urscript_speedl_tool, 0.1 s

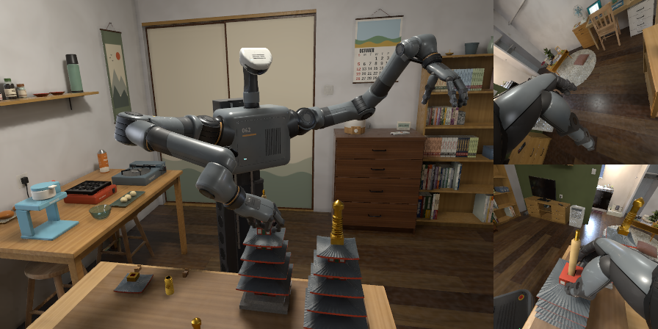R 32 426 859, 10 88 47, 98 0 -22, 39, tips 17 19 123, 26 75 125, 6 75 124, -14 43 56. L 664 136 1160, -1 100 0, -44 0 90, 96, tips 17 13 122, 29 -106 123, 6 -107 125, -18 -107 121. Base. Camera 681, -1 28 96, 100 4 0

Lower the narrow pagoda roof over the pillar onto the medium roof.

speedl(in_tool([-0.106, -0.035, -0.176, -0.02, -0.08, -0.01]), a=5) # right
rq_move(119) # right
set_thumb([0.000, -0.063, 0.000]) # right
set_index([0.011, 0.046, 0.000]) # right
set_middle([0.000, 0.046, 0.000]) # right
set_ring([-0.002, -0.007, 0.034]) # right
speedl(in_tool([0.000, 0.000, 0.000, 0.00, 0.00, 0.00]), a=5) # left
rq_move(0) # left
set_thumb([0.000, 0.000, 0.000]) # left
set_index([0.000, 0.000, 0.000]) # left
set_middle([0.000, 0.000, 0.000]) # left
set_ring([0.000, 0.000, 0.000]) # left
set_base([0.000, 0.000, 0.00])
